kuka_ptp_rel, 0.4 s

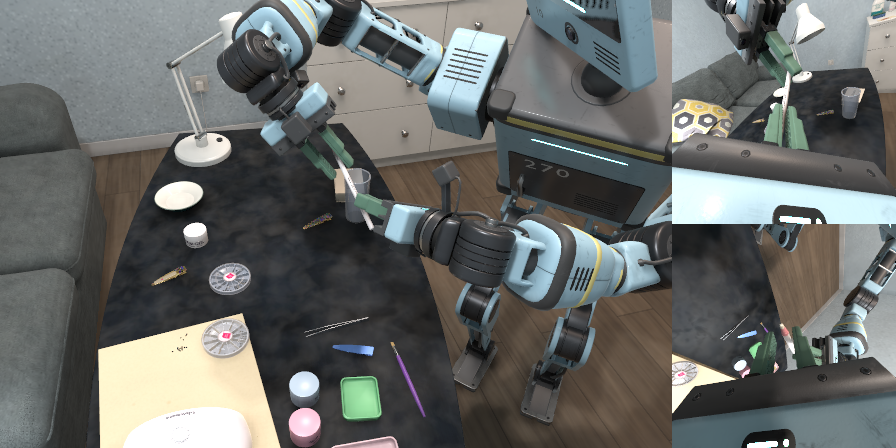R joints -3 131 41 76 -19 93 -16, 525 -316 286, -18 63 -76, -45 63 63, 24. L joints 117 -12 -52 46 -58 65 -94, 566 -242 268, -29 -94 -17, -80 33 -50, 6. Torso joints 240. Camera 1162 55 776, -66 -39 -64, -51 86 0

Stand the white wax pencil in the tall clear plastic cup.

R: PTP_REL {A1 0.19, A2 -0.45, A3 0.00, A4 0.85, A5 -0.14, A6 -0.74, A7 -0.08}
R: GRIP(0.0)
L: PTP_REL {A1 -0.01, A2 0.01, A3 -0.01, A4 0.05, A5 -0.01, A6 -0.02, A7 0.03}
L: GRIP(0.0)
